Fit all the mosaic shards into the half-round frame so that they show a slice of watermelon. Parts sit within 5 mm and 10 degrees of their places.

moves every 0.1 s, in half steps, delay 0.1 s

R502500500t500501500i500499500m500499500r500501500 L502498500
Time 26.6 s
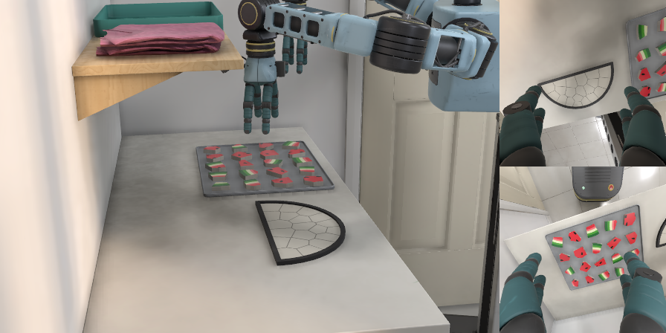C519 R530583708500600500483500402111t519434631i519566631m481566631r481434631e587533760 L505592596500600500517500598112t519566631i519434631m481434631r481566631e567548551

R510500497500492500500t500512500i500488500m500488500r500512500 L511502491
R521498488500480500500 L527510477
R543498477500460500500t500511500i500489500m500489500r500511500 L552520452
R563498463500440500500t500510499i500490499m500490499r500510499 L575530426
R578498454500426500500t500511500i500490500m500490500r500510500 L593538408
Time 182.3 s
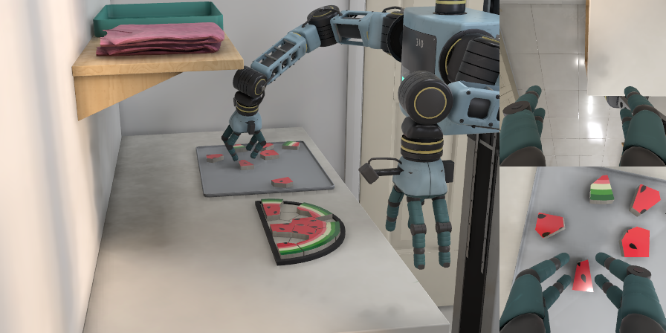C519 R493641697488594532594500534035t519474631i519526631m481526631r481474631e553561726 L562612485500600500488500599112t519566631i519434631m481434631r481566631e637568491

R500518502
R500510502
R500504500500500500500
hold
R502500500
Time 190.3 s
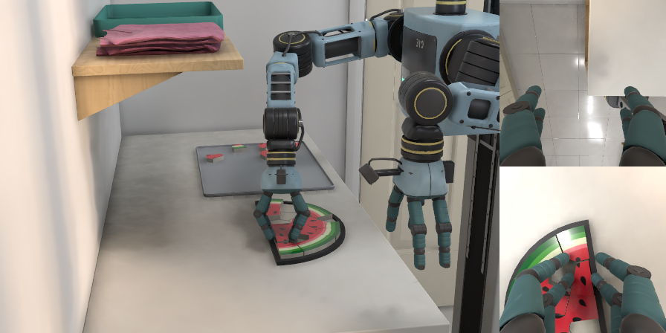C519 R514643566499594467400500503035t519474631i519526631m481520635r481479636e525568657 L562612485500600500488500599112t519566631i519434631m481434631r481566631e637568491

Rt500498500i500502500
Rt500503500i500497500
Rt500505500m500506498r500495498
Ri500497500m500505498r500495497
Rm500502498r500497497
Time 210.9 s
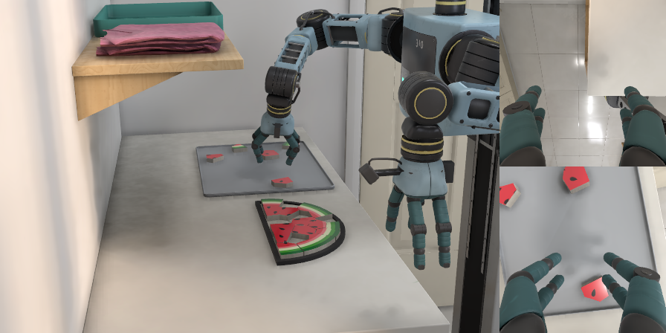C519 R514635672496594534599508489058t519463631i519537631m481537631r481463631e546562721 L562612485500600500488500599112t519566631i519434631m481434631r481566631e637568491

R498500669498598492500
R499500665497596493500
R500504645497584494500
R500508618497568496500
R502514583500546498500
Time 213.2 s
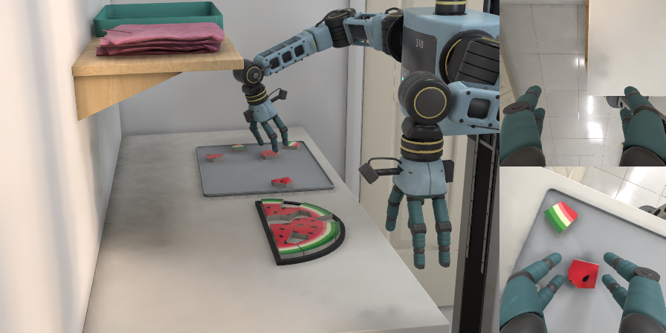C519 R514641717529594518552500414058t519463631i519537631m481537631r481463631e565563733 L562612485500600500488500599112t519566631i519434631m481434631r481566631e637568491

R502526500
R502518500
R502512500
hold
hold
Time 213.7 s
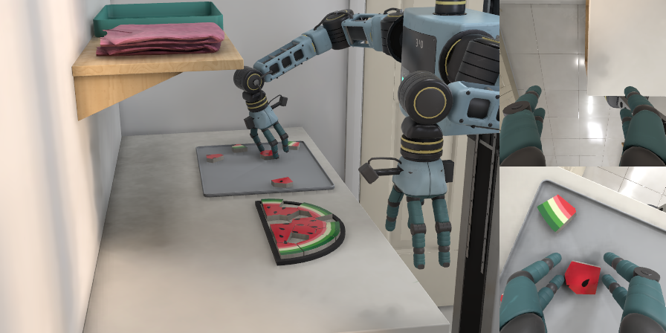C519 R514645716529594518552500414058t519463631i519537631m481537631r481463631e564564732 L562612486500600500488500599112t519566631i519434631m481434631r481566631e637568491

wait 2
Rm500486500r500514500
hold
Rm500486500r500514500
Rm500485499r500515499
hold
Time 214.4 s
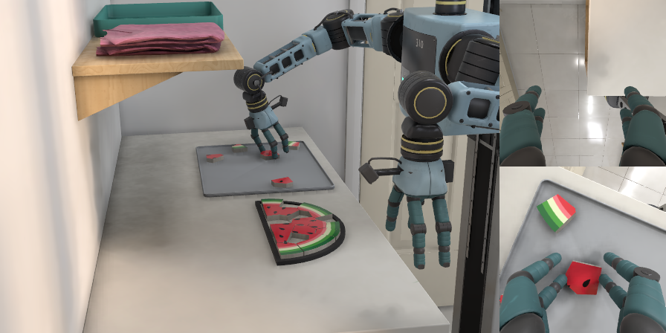C519 R514645716529594518552500414058t519463631i519537631m481532633r481469633e564564732 L562612485500600500488500599112t519566631i519434631m481434631r481566631e637568491

Rm500485498r500515498
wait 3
R502482500
R502464498500498500500
R501446482500482500500
R502440459500460500500
R504452426500428500500
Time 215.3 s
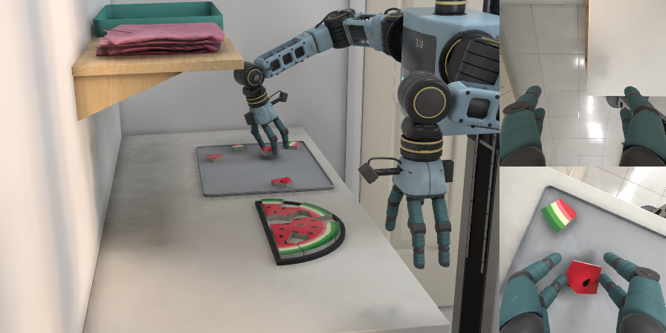C519 R514639715528594519556500417058t519463631i519537631m481532633r481469633e566563733 L562612486500600500488500599112t519566631i519434631m481434631r481566631e637568491

R505468399500400500500e476492490
R505484381500382500500e462492483
R506494375500376500500e455494478
R508498374498374498500e452496475
R509500376498374498500
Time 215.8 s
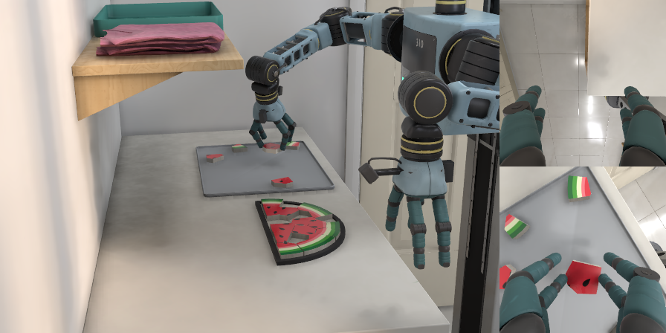C519 R514634696510594533595501469058t519463631i519537631m481532633r481469633e561562730 L562612485500600500488500599112t519566631i519434631m481434631r481566631e637568491

R509500378498374498500
R509500378498374500500
R507500378498374500500
R507500378498374498500e457498468
R505500381498372498500e458492463
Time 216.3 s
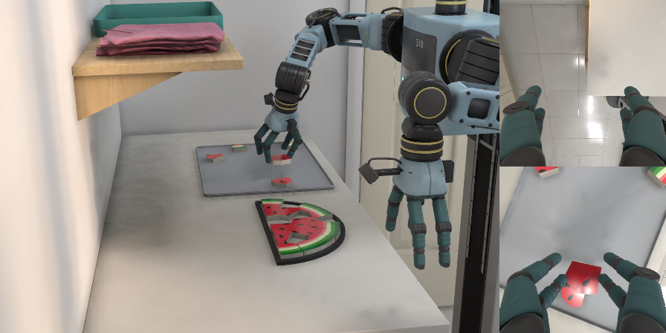C519 R515634667478594526577500564058t519463631i519537631m481532633r481469633e548562722 L562612485500600500488500599112t519566631i519434631m481434631r481566631e637568491

R505498381498372498500
R504500383498372500500
R502498384498374500500
R500500384498374498500
R500498382498374498500e463488458
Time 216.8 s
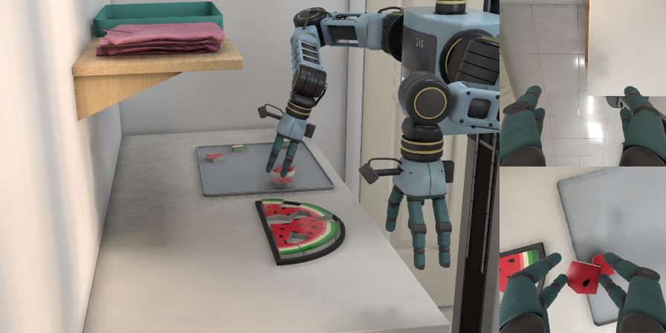C519 R515634644467594502504499600058t519463631i519537631m481532633r481469633e542561716 L562612485500600500488500599112t519566631i519434631m481434631r481566631e637568491

R500498382496372499500e462484450 Le502498500
R497498380496372499500e460482441
R495498381496372499500
R493498379498374498500
R493498379496374501500
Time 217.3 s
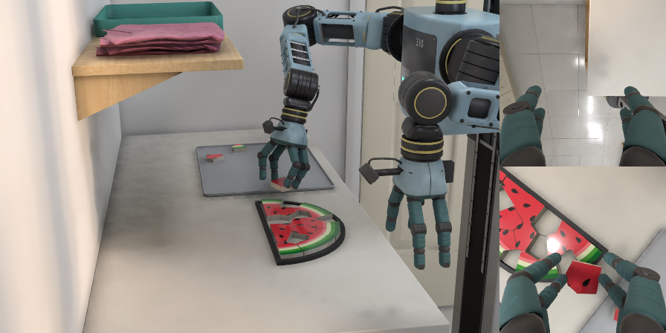C519 R516634616482595474417500556058t519463631i519537631m481532633r481469633e531558701 L562612485500600500488500599112t519566631i519434631m481434631r481566631e637567491

R493498381496376499500
R496504393496392499500
R495510413496412499500
R496520440496440501500
R497526464498462500500
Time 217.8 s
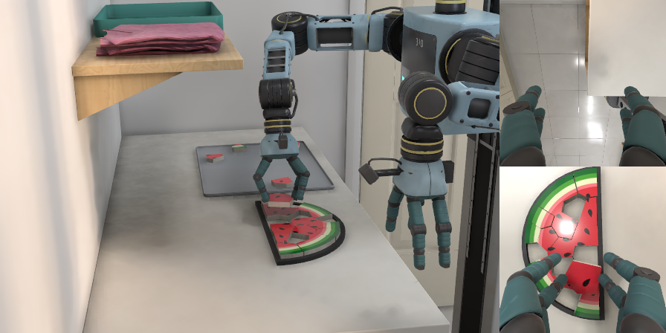C519 R515635593507595469402501480058t519463631i519537631m481532633r481469633e525562682 L562612485500600500488500599112t519566631i519434631m481434631r481566631e637567491

R501526484498482500500
R501522494
hold
R500506502
hold
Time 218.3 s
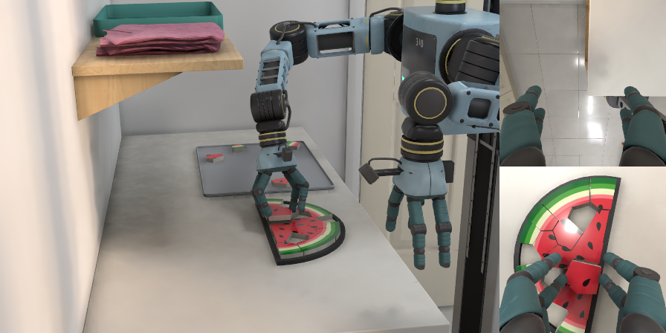C519 R515640590511594469405500468058t519463631i519537631m481532633r481469633e524565678 L562612485500600500488500599112t519566631i519434631m481434631r481566631e637567491

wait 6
R501500504
hold
hold
R502498502
R502498502
hold
R502500502
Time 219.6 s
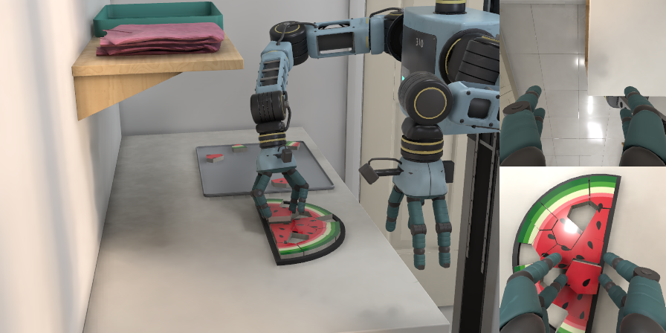C519 R515640590511594469405500468058t519463631i519537631m481532633r481469633e525565679 L562612485500600500488500599112t519566631i519434631m481434631r481566631e637567491

R504500499500498500500
hold
R502500502
R502500502
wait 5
R500500502
R500502502500502500500
R502504502
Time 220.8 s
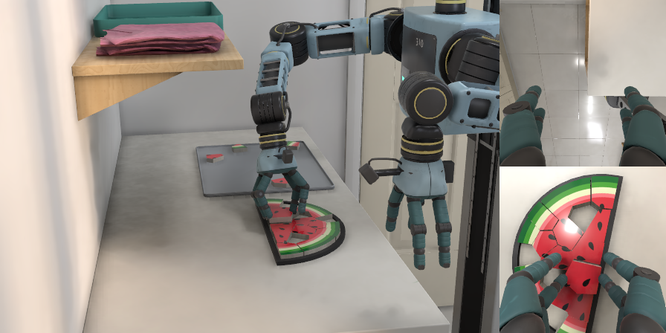C519 R515641590511594469405500468058t519463631i519537631m481532633r481469633e524566678 L562612485500600500488500599112t519566631i519434631m481434631r481566631e637567491

R502504502
R502504502
R500504502
R500506502
R500506502
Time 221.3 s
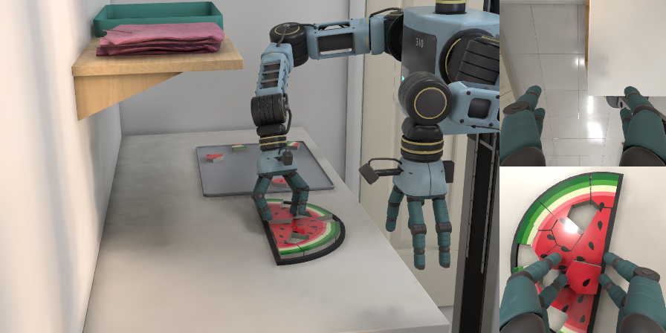C519 R515642590511595469405501468058t519463631i519537631m481532633r481469633e525566678 L562612485500600500488500599112t519566631i519434631m481434631r481566631e637567491

R502508502
R502506500
R502504500
R502502500
hold
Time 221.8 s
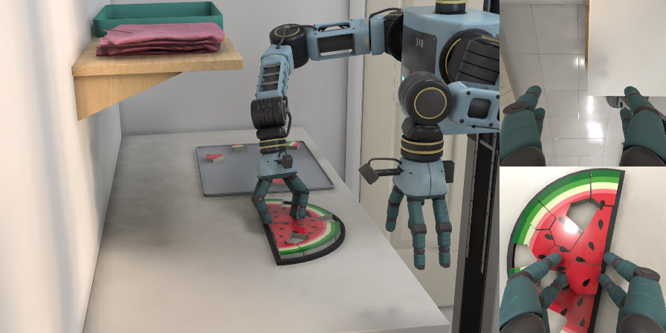C519 R515644590511595469405501468058t519463631i519537631m481532633r481469633e525567678 L562612485500600500488500599112t519566631i519434631m481434631r481566631e637567491

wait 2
Rm500492499r500508499
Rm500499500r500499500
Rt500498500i500502500m500502500r500498500
Rm500503500r500497500
Rt500501500i500501500
Rt500501500i500499500m500504499r500497499
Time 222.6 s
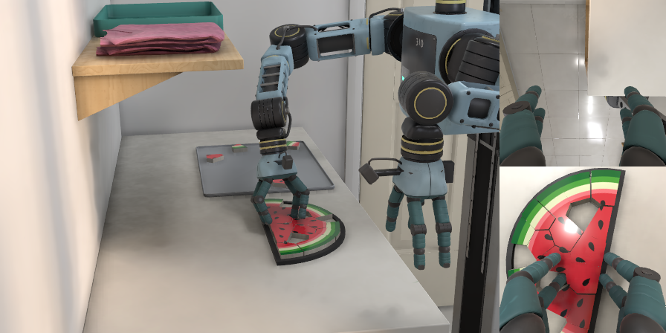C519 R515644589511595469405501468060t519461631i519538631m481533633r481466633e525567677 L562612485500600500488500599112t519566631i519434631m481434631r481566631e637567491

Ri500499500m500505499r500495499
Rm500504499r500496499
Rm500502499r500498499
Rm500500499r500500499
R502490502t500512500i500488500m500489499r500511499
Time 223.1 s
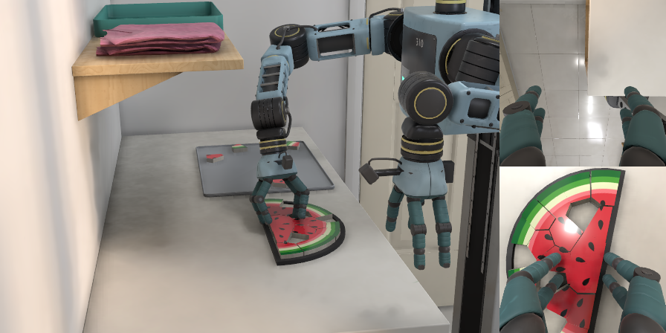C519 R515644589511595469405501468059t519462631i519538631m481538632r481462632e525567677 L562612485500600500488500599112t519566631i519434631m481434631r481566631e637567491

R500472502r500511499
R499458515500508500500t500512500i500488500m500488500r500512500
R495454538500520500500t500505500m500489500r500511500
R490462573500540500500t500505500i500495500m500495500r500505500
R483474611500564500500t500504500i500495500m500495500r500505500e527464609
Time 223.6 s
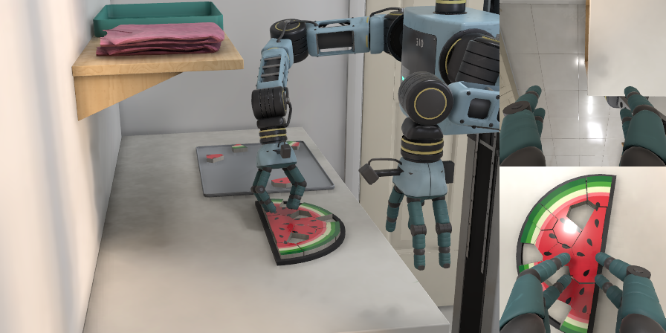C519 R515638593509595468403500475033t519475631i519525631m481524631r481476631e525564681 L562612485500600500488500599112t519566631i519434631m481434631r481566631e637567491

R478486639500580500500t500508498i500489497m500490497r500510497e542470624
R477492653500590500500t500502500i500497500m500497500r500502500e558476629
R477498657500592500500t500507498i500489497m500489497r500511497e569482625
R477500657500594500500t500498501i500503501m500503501r500497501e580492619
R477500655500594500500m500503501r500497501
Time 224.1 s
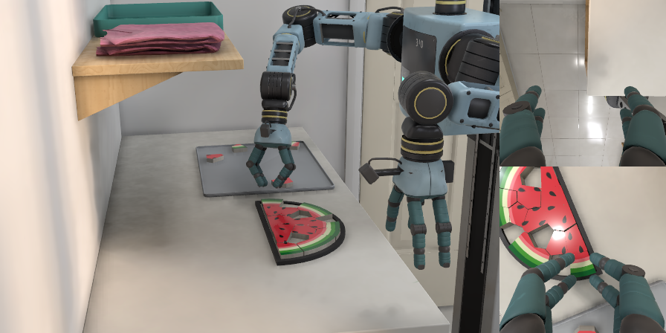C519 R509635622489594468405500533016t519483630i519516630m481516630r481484630e534558706 L562612485500600500488500599112t519566631i519434631m481434631r481566631e637568491

R475500656500594500500
R473500656500594500500
R474500658502594500500
R474502658502594500500
R473502656502594500500
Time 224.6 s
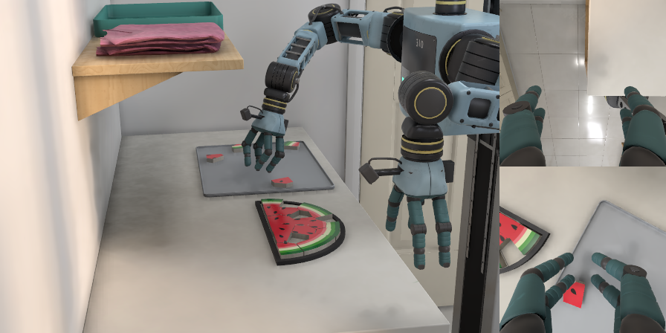C519 R503635654472594481447501585024t519480631i519520631m481520631r481480631e553559726 L562612485500600500488500599112t519566631i519434631m481434631r481566631e637568491

R471502656502594500500
R471500656502594500500
R471500656504594501500
R472500658504594501500
R469500657504594499500
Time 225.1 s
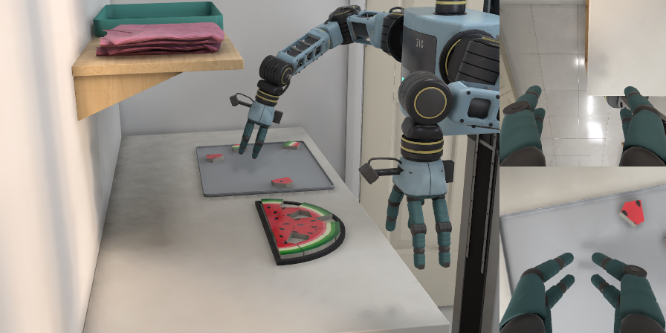C519 R496635690467594505518501598024t519480631i519521631m481520631r481480631e570561734 L562612485500600500488500599112t519566631i519434631m481434631r481566631e637568491

R469500657502594500500
R469500657502594500500
R469500657502594502500
R471500646504588501500e476492492 Le502500500
R475504623504574501500
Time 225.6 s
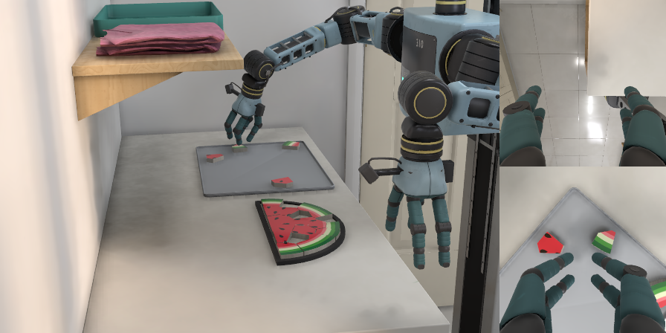C519 R490635719476594523571501571024t519480631i519521631m481520631r481480631e571562735 L562612485500600500488500599112t519566631i519434631m481434631r481566631e637568491

R481506591504556501500
R489510561502536500500
R495514536502522500500
R498516519
R499512506
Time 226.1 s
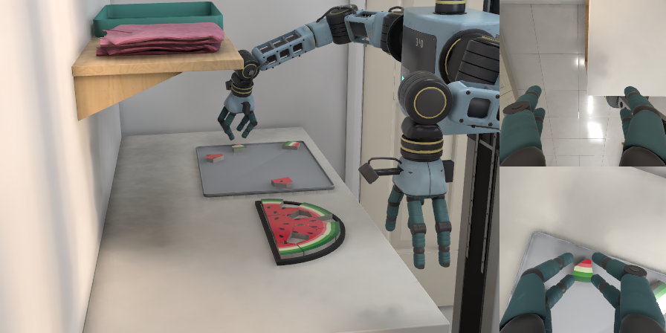C519 R487637735485594530590500544024t519480631i519521631m481520631r481480631e567561733 L562612486500600500488500599112t519566631i519434631m481434631r481566631e637568491

hold
R502502500
hold
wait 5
R502496498
R502492498
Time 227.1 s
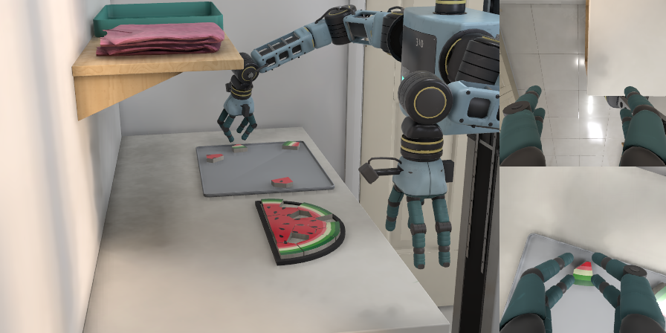C519 R487639735485594531590500543024t519480631i519521631m481520631r481480631e566561733 L562612486500600500488500599112t519566631i519434631m481434631r481566631e637568491

hold
R502494500
R502500500
R502504502
R502506502
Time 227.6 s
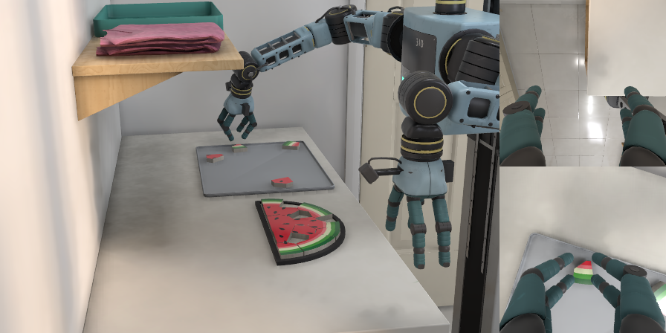C519 R487638735485594531590500543024t519480631i519521631m481520631r481480631e566561733 L562612486500600500488500599112t519566631i519434631m481434631r481566631e637568491

hold
hold
hold
R502496500
R500492500500498500500
R500492500
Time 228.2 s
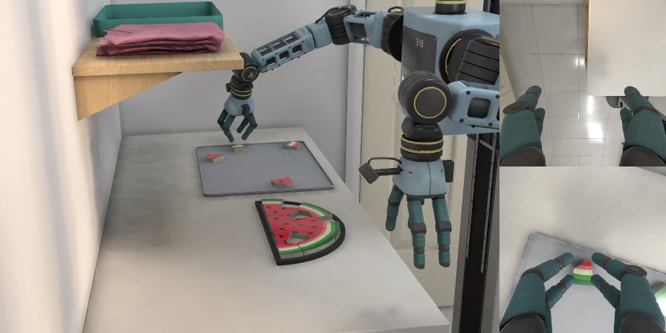C519 R487638735485594531590500543024t519480631i519521631m481520631r481480631e566561733 L562612486500600500488500599112t519566631i519434631m481434631r481566631e637568491

hold
R502500500
R502506500
hold
hold
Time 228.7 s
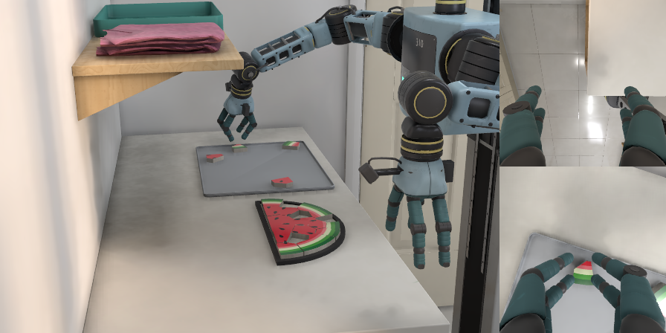C519 R487638735485594531590500544024t519480631i519521631m481520631r481480631e566561733 L562612486500600500488500599112t519566631i519434631m481434631r481566631e637568491

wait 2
R502496500
R502492500498502500500
hold
R502494500
R502500500
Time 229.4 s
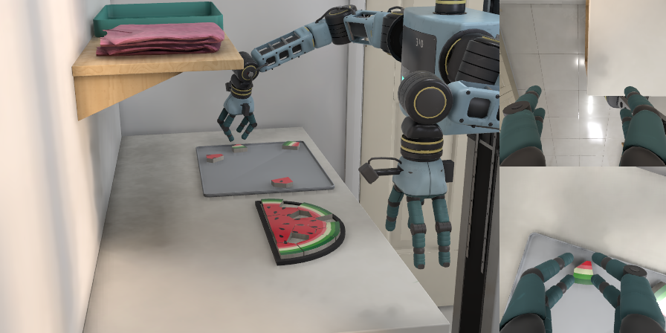C519 R487638735485594530590500543024t519480631i519521631m481520631r481480631e566561733 L562612486500600500488500599112t519566631i519434631m481434631r481566631e637568491

R500504500
R500506500
hold
hold
hold
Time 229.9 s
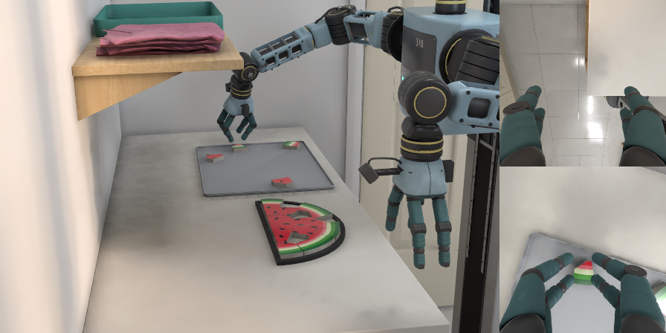C519 R487639735485594530590500543024t519480631i519521631m481520631r481480631e566561733 L562612486500600500488500599112t519566631i519434631m481434631r481566631e637568491

R502508502
R503516504502498502500
R503520504
R502518502
R502512500500500500500
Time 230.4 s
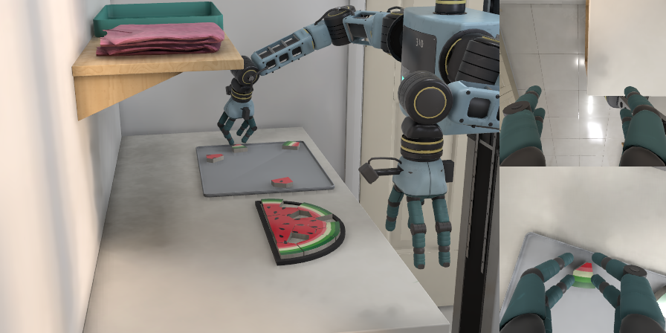C519 R487642735485594531590500544024t519480631i519521631m481520631r481480631e565562733 L562612486500600500488500599112t519566631i519434631m481434631r481566631e637568491

R502508500
hold
hold
hold
Rm500492500r500508500
Rm500486497r500514497
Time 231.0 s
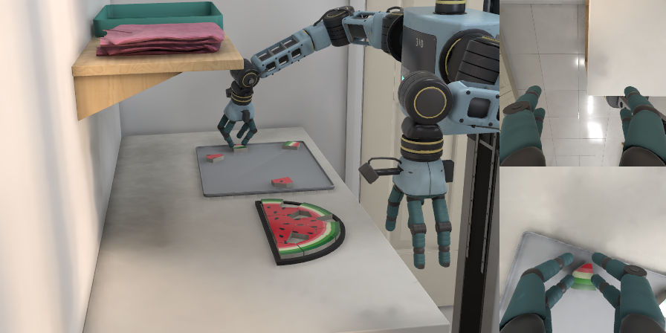C519 R487643735485594531590500543024t519480631i519521631m481520631r481480631e565562732 L562612486500600500488500599112t519566631i519434631m481434631r481566631e637568491

Rm500485496r500515496
Rm500483494r500517494
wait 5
R502482500
R503464495
R510452478500494500500
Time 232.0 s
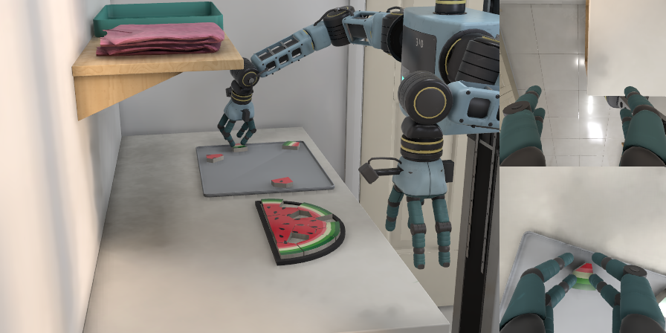C519 R487641735485594531590500543024t519480631i519521631m481517632r481483632e565561733 L562612486500600500488500599112t519566631i519434631m481434631r481566631e637568491

R519454451500486500500
R532464412500474500500
R544478379500464500500
R552490358500458500500
R556496349500456500500
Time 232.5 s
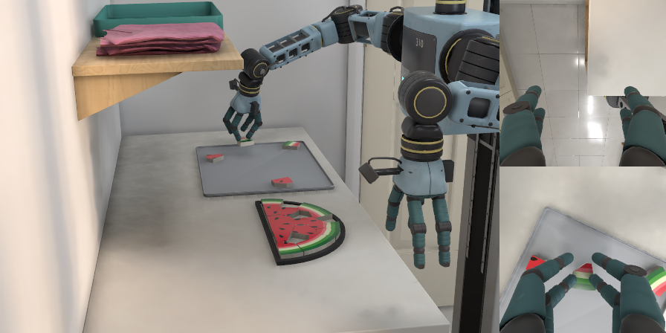C519 R492634720480594529582500557024t519480631i519521631m481517632r481483632e570561734 L562612486500600500488500599112t519566631i519434631m481434631r481566631e637568491

R558500346500456498500
R557500344498456498500e467494488 Le502500500
R557500344498456498500
R557500344498454498500
R558500346500454498500
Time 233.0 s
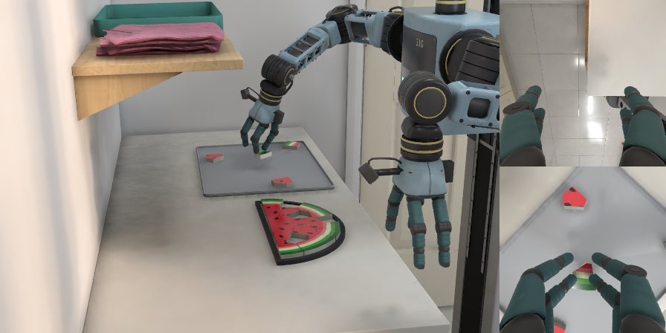C519 R503634688472594521560500580024t519480631i519521631m481517632r481483632e566561733 L562612485500600500488500599112t519566631i519434631m481434631r481566631e637568491

R558500346500454498500e411494452
R558500346500454498500e404492437
R557500344498454498500e397494422
R558502346498454498500e398498406
R558502346498454498500e399502391
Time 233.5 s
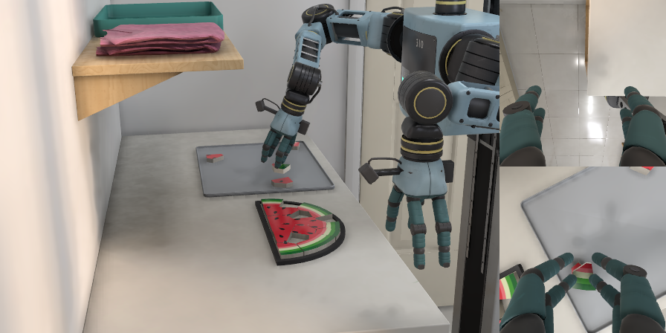C519 R515634652467594511529499596024t519480631i519521631m481517632r481483632e544559718 L562612485500600500488500599112t519566631i519434631m481434631r481566631e637568491

R558500346498454498500e407506377
R557500344498454498500e417506367
R559500344498454498500
R557500344498454498500
R558500346500454498500
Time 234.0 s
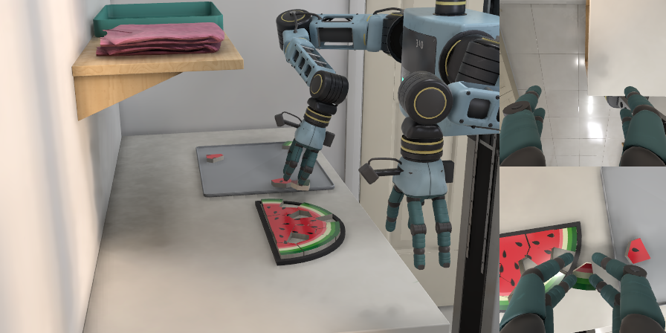C519 R525634623465594501500499600024t519480631i519521631m481517632r481483632e529560697 L562612485500600500488500599112t519566631i519434631m481434631r481566631e637568491

R556500349498456500500
R550504368498462500500
R542508392498468498500
R531514427498478498500
R519518453498484500500
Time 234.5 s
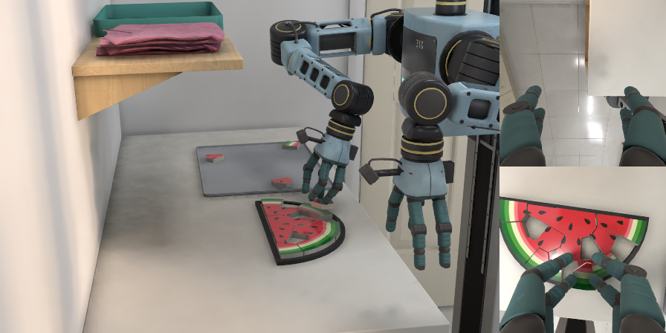C519 R536635594467594492471498596024t519480631i519521631m481517632r481483632e524564666 L562612485500600500488500599112t519566631i519434631m481434631r481566631e637568491

R512520477498492500500
R506516491
R502510498
R502506500
hold
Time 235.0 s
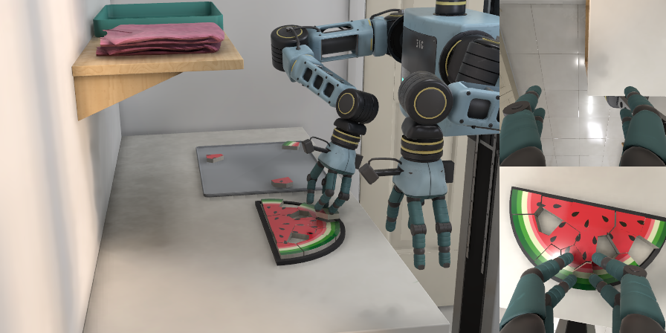C519 R537638591467594490468499595024t519480631i519521631m481517632r481483632e524566663 L562612485500600500488500599112t519566631i519434631m481434631r481566631e637568491

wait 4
R501500504
hold
hold
hold
R501500504500498500500
R501502506
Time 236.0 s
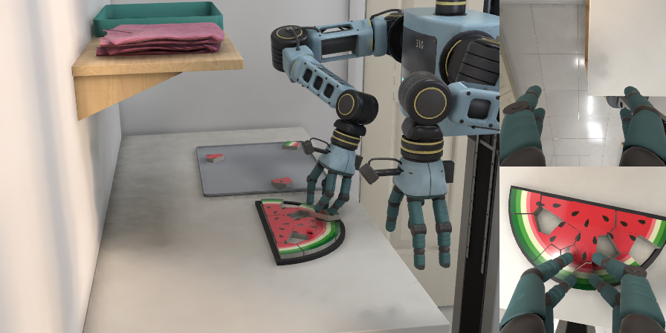C519 R537639591467594490468499595024t519480631i519521631m481517632r481483632e524566663 L562612485500600500488500599112t519566631i519434631m481434631r481566631e637568491

hold
hold
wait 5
R502500502
R502502500
R502504500
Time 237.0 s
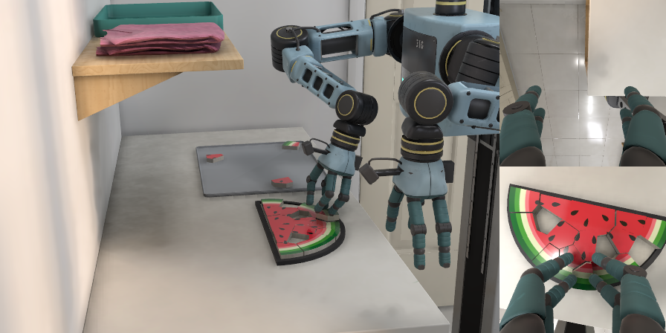C519 R537639591467594490467499594024t519480631i519521631m481517632r481483632e524566664 L562612485500600500488500599112t519566631i519434631m481434631r481566631e637568491

R502504502
R502504502
R502504502
R500506502
R500506502
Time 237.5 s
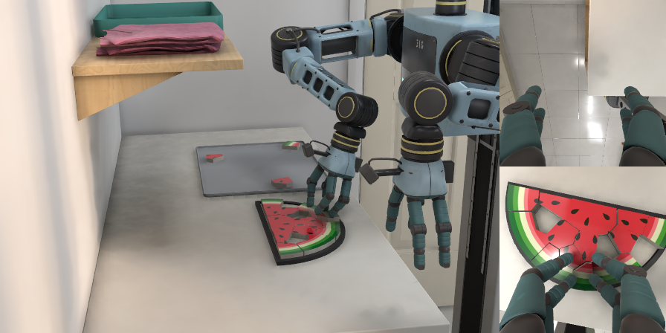C519 R537640591467594490467499594024t519480631i519521631m481517632r481483632e524567663 L562612485500600500488500599112t519566631i519434631m481434631r481566631e637568491

R500506502
R502506502
R502506502
hold
R501502504
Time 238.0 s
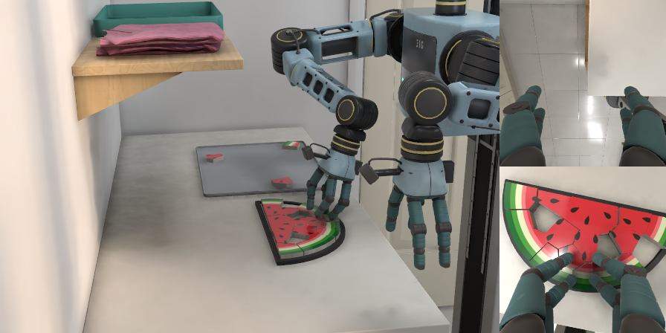C519 R537642591467594490467499594024t519480631i519521631m481517632r481483632e524568663 L562612485500600500488500599112t519566631i519434631m481434631r481566631e637568491

hold
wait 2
Rm500487496r500513496
Rm500496499r500504499
Rt500499500i500501500m500501500r500499500
Ri500499500m500502500r500498500
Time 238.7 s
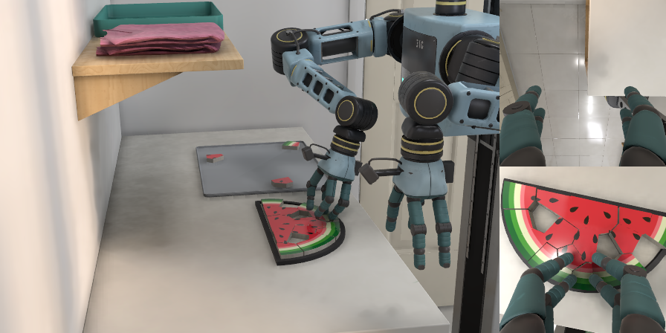C519 R537642591467594490467499594024t519480631i519521631m481517632r481483632e524568663 L562612485500600500488500599112t519566631i519434631m481434631r481566631e637568491

hold
Ri500499500m500505500r500496500
Rt500501500m500503499r500497499
Ri500501500r500498499
hold
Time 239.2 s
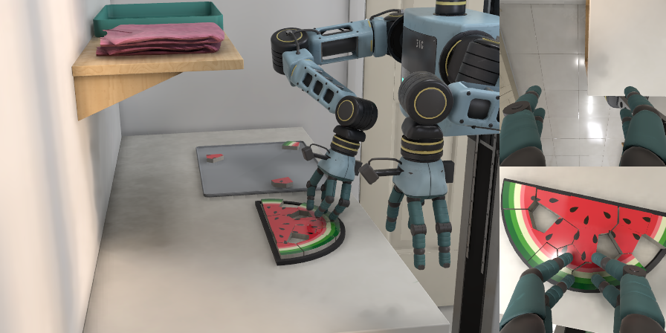C519 R537642591467594490467499594024t519480631i519521631m481521631r481479631e524568663 L562612485500600500488500599112t519566631i519434631m481434631r481566631e637568491

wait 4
R502482502t500496500i500504500m500503500r500496500
R501466506500504500500
R501462524500518500500m500503500r500497500
R499468549500538500500
R498480586500568500500
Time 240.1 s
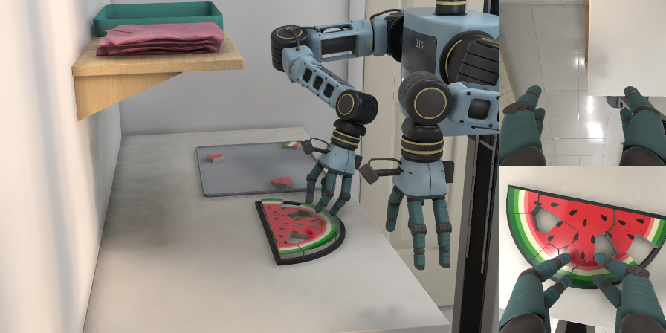C519 R537638592467594491470499595031t519476631i519524631m481524631r481476631e524566664 L562612485500600500488500599112t519566631i519434631m481434631r481566631e637568491

R499488618500594500500
R498494639500610500500
R496498649502618502500
R495500652502620502500e519514600
R495500652502622500500e530508610
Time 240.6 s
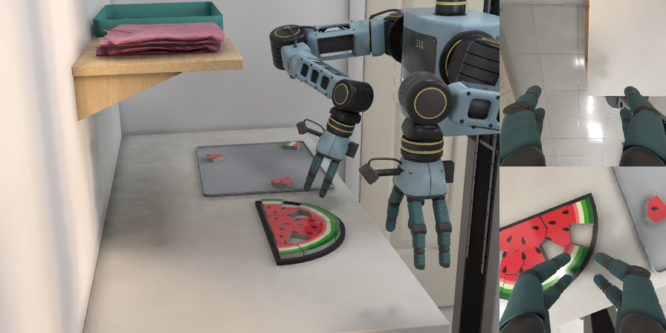C519 R536635616468594511532500595032t519476631i519525631m481524631r481476631e525568679 L562612485500600500488500599112t519566631i519434631m481434631r481566631e637568491

R495500652502622500500
R495500654502622500500
R496500656502622500500
R496500656504622499500
R494500656504622499500
